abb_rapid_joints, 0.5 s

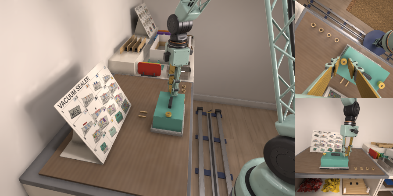R joints 47 22 121 0 37 107, 438 -440 136, 0 0 -100, -44 90 0, 36. Torso joints 69. Base. Camera 383 480 674, 17 -82 -55, -98 -22 2
MoveAbsJ [47.1,21.8,121.4,-0.3,37.0,106.9], vmax, fine, tool0;
g_MoveTo 36.0;
Set_torso [68.9];
Set_base [0.0,0.0,0.0];

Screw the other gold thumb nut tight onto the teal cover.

MoveAbsJ [47.0,21.7,121.3,-0.4,37.2,59.5], vmax, fine, tool0;
Set_base [0.0,-0.1,0.0];
